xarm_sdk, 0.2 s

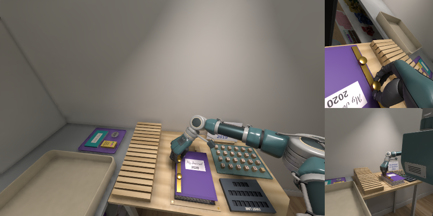R 472 -89 72, 0 -1 -100, -43 90 -1, 15, tips 13 32 124, 24 63 125, 6 60 125, -10 40 60, -21 40 54. Base. Camera 144 -3 607, 84 0 -55, 0 -100 0
arm.set_servo_cartesian([472.5, -88.9, 72.1, -179.4, -0.2, -154.8])
arm.set_gripper_position(133)
arm.move_thumb(12.9, 31.5, 123.6)
arm.move_index(23.8, 62.9, 125.2)
arm.move_middle(6.3, 60.2, 124.8)
arm.move_ring(-9.8, 40.2, 59.8)
arm.move_little(-20.8, 39.7, 54.4)
base.move(0.0, 0.0, 0.0)

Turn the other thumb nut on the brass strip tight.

arm.set_servo_cartesian([471.4, -91.1, 72.6, -179.4, 0.3, -182.3])
arm.set_gripper_position(1)
arm.move_thumb(17.7, 50.8, 116.8)
arm.move_index(22.6, 52.8, 122.1)
arm.move_middle(5.8, 50.3, 120.7)
arm.move_ring(-9.9, 41.2, 57.6)
arm.move_little(-20.7, 39.7, 52.9)
base.move(0.0, 0.1, 0.0)
